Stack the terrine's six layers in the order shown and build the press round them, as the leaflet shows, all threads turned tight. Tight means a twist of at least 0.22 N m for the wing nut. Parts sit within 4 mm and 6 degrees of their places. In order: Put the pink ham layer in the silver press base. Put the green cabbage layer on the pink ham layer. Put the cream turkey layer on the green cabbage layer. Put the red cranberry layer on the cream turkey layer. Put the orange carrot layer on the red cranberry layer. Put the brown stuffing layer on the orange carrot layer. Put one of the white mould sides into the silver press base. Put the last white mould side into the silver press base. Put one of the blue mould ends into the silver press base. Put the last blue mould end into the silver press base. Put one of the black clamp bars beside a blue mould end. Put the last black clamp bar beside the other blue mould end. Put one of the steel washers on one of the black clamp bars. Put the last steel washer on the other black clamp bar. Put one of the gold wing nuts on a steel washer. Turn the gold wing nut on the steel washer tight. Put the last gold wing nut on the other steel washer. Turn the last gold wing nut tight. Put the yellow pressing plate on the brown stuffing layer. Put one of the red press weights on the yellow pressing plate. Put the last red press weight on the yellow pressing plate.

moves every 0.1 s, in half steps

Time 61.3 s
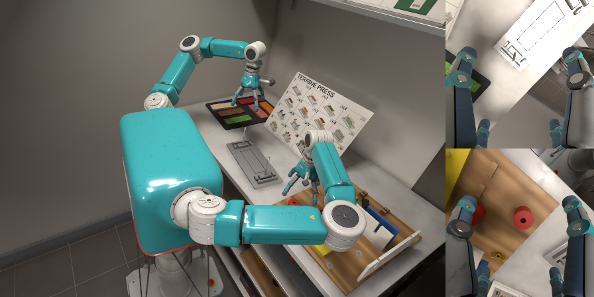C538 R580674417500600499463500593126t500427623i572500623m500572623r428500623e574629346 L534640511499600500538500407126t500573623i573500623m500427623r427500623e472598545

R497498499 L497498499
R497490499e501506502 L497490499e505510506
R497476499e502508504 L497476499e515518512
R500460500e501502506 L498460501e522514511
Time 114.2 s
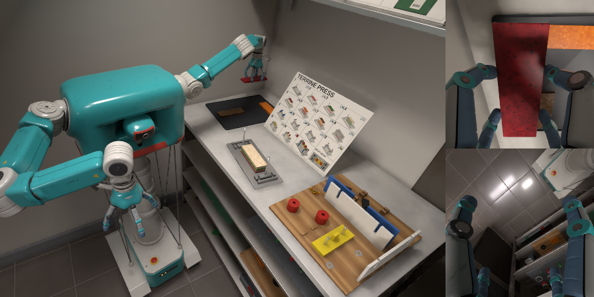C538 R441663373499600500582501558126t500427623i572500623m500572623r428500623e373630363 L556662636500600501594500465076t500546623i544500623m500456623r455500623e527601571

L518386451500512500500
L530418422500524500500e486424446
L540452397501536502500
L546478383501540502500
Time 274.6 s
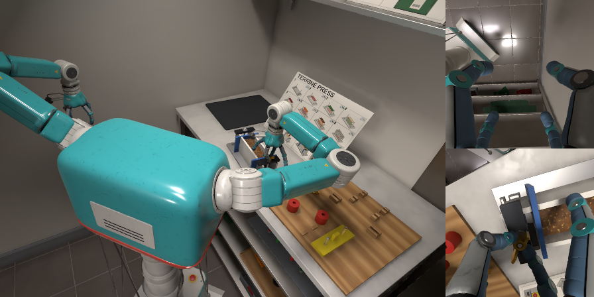C538 R557675461500600499563501577013t500487623i576500621m500513623r423500621e594632401 L358661492500600499405501530089t500551623i551500623m500449623r449500623e329583430

Rt500497500m500503500
Rt500496500m500504500
Rt500488500i508500496m500513500r491500495
Rt500487500i515500492m500513500r486500492
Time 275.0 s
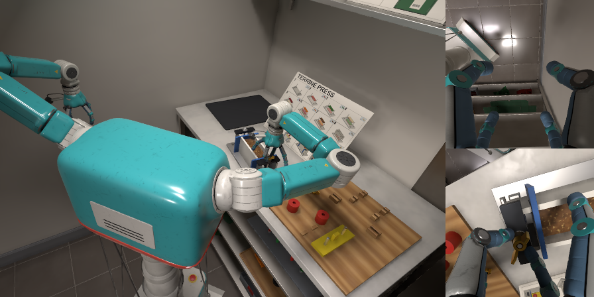C538 R557675461500600499563501577028t500479623i580500620m500521623r419500619e594632401 L358661492500600499405501530089t500551623i551500623m500449623r449500623e329583430

Ri515500491r486500492
Ri511500492r489500492
Rr494500495
Ri507500494
R500496500m500501500r497500497
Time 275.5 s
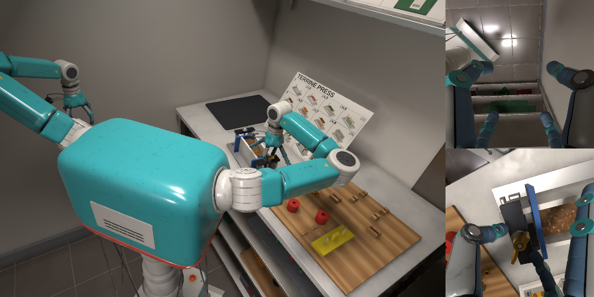C538 R557675461500600499563501577043t500472623i591500613m500528623r408500612e594632401 L358661492500600499405501530089t500551623i551500623m500449623r449500623e329583430

R505490506i506500495
R509484513i502500498r497500497
R499488525500498500500
R487494536500496500500
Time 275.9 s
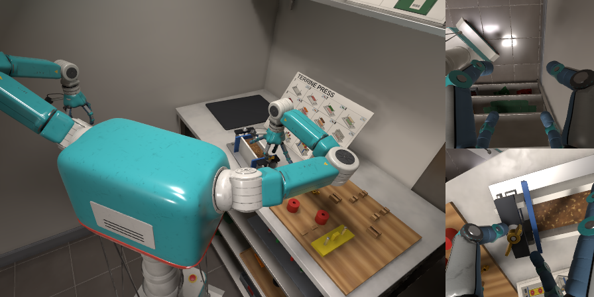C538 R559673464500600499563501578043t500472623i596500609m500529623r408500612e593631403 L358661492500600499405501530089t500551623i551500623m500449623r449500623e329583430

R494498541500494500500
R511498539500494500500
R529498530500494500500
R539498516
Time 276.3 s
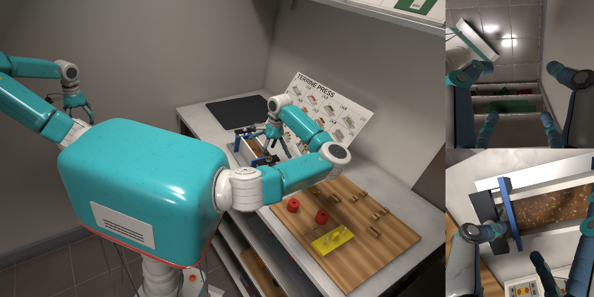C538 R560673472499600499559501581046t500469623i596500609m500529623r408500612e590632409 L358661492500600499405501530089t500551623i551500623m500449623r449500623e329583430

R541498497502496499500t500503500
R537498479502494499500t500504500
R522498464
R507498456499496498500
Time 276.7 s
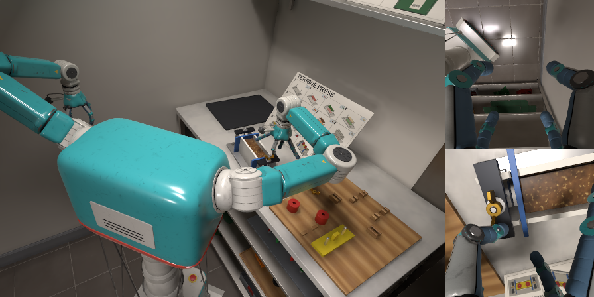C538 R567673469500600499557501582042t500473623i596500609m500529623r408500612e593631404 L358661492500600499405501530089t500551623i551500623m500449623r449500623e329583430

R488500459500494500500
R472500467500494500500t500498500
R460498482500494500500t500497500
R454498499500494500500t500495500
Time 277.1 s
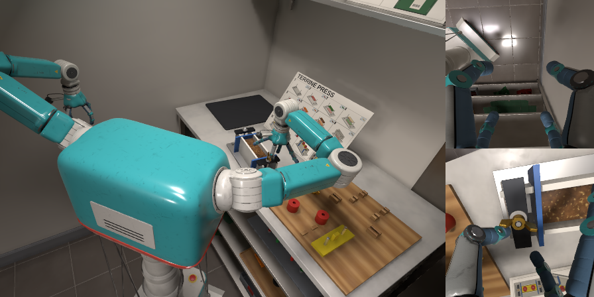C538 R564673463500600499554500584040t500476622i596500609m500529623r408500612e594631400 L358661492500600499405501530089t500551623i551500623m500449623r449500623e329583430

R460498518500494500500t500495501
R470498533500496500500t500496501
R485498541500496500500t500497501
R504498543500496500500
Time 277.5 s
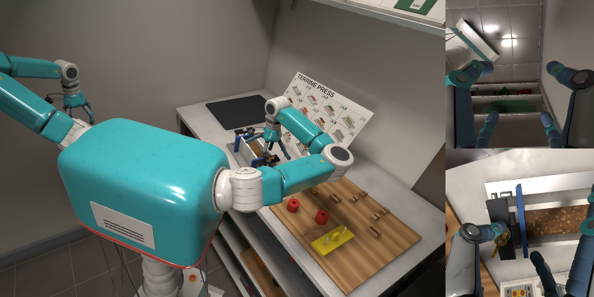C538 R556674469500600499550501587047t500468624i596500609m500529623r408500612e591632408 L358661492500600499405501530089t500551623i551500623m500449623r449500623e329583430

R524496535500496500500t500502500
R538498521500496500500
R541498502502496499500t500505499
R539498485502494499500t500506499
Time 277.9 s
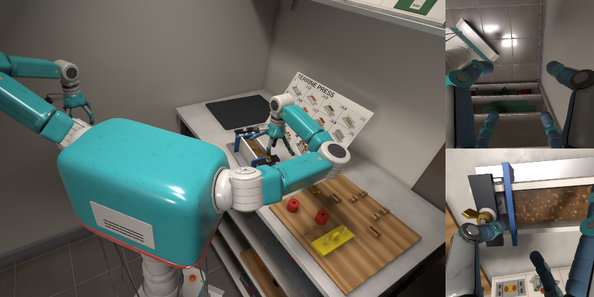C538 R563674473500600499547501588047t500468624i596500609m500529623r408500612e590632409 L358661492500600499405501530089t500551623i551500623m500449623r449500623e329583430

R527498469500494500500t500505499
R512498458500494500500t500503499
R494498458
R476500463500496500500t500499500
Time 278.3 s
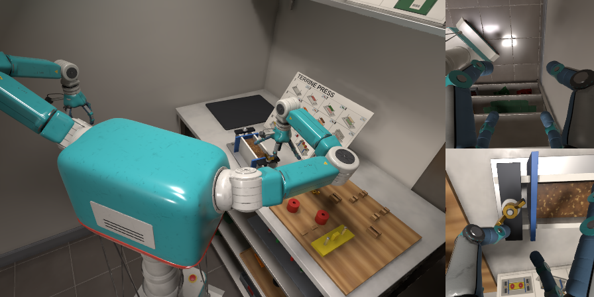C538 R566673466501600499544500590040t500475622i596500609m500529623r408500612e594631401 L358661492500600499405501530089t500551623i551500623m500449623r449500623e329583430

R461500477500494500500t500497501
R456498493500494500500t500496501
R457498513500494500500t500495501
R465498529500494500500t500495501
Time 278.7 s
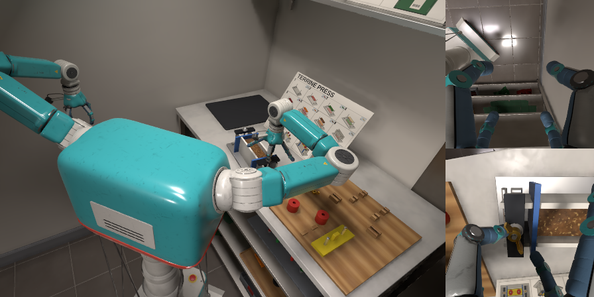C538 R558674464501600499540501592042t500473622i596500609m500529623r408500612e593632404 L358661492500600499405501530089t500551623i551500623m500449623r449500623e329583430

R481496539t500496501
R499496543501496502500
R519498537501496502500t500502500
R531498527500496500500
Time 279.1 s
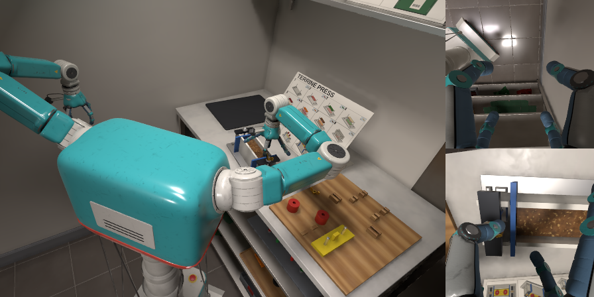C538 R557674473500600499537501593049t500467624i596500609m500529623r408500612e590632410 L358661492500600499405501530089t500551623i551500623m500449623r449500623e329583430

R540498509502494499500t500505499
R540498491502494499500t500506499
R533498472500496500500
R518498460500496500500t500503499
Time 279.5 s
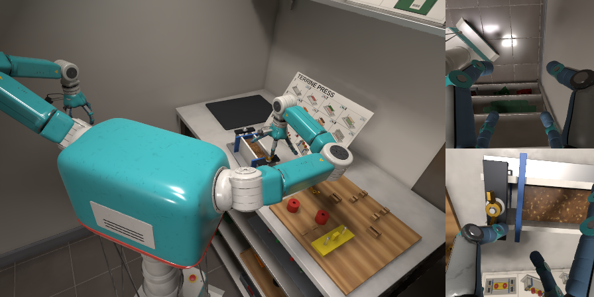C538 R565674472500600499534501594042t500473623i596500609m500529623r408500612e592632406 L358661492500600499405501530089t500551623i551500623m500449623r449500623e329583430

R498500456500494500500t500501500
R482500460500494500500t500499500
R468500472500494500500t500497501
R458498488500494500500t500495501
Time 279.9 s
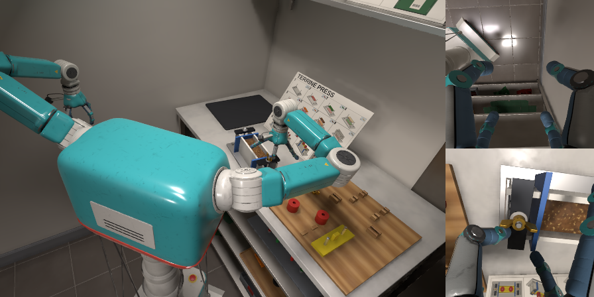C538 R562674464500600500530500596039t500476622i596500609m500529623r408500612e594631401 L358661492500600499405501530089t500551623i551500623m500449623r449500623e329583430

R454498507500496500500t500494502
R461498524500496500500
R476498537500496500500t500497501
R493498544500494500500
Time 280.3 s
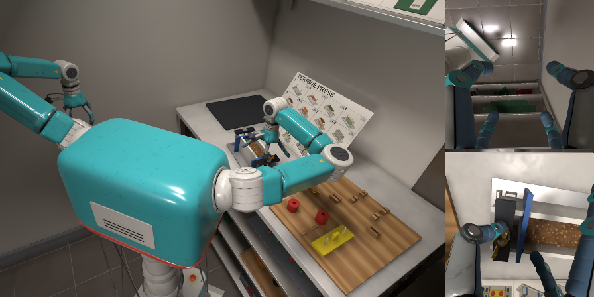C538 R555674468500600499526501596047t500468624i596500609m500529623r408500612e591632408 L358661492500600499405501530089t500551623i551500623m500449623r449500623e329583430

R514496540
R529496530500496500500t500503499
R539498511502494499500t500505499
R540498495502494499500t500505498
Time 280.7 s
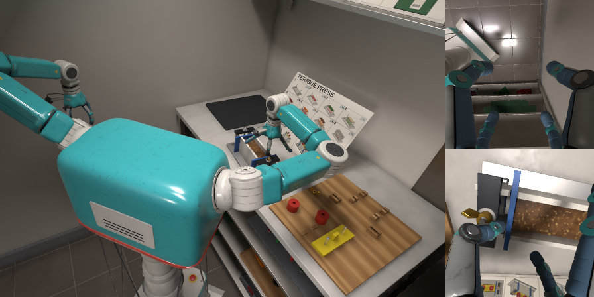C538 R559674474500600499522501597047t500468624i596500609m500529623r408500612e589632411 L358661492500600499405501530089t500551623i551500623m500449623r449500623e329583430

R535498476500496500500t500505498
R524500463500496500500
R505500457500494500500
R485498458500494500500t500499501
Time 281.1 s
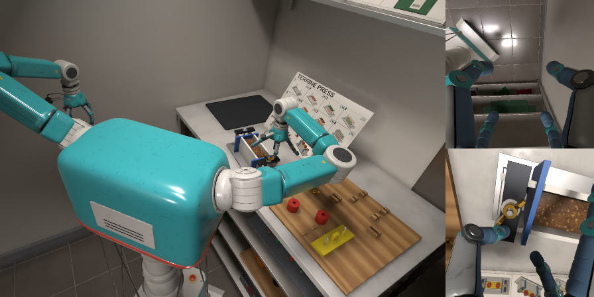C538 R565674469500600499520501598040t500475622i596500609m500529623r408500612e593631404 L358661492500600499405501530089t500551623i551500623m500449623r449500623e329583430

R470498468500496500500t500497502
R459498481500496500500t500496502
R458498497t500495502
R465498506500496500500t500496501
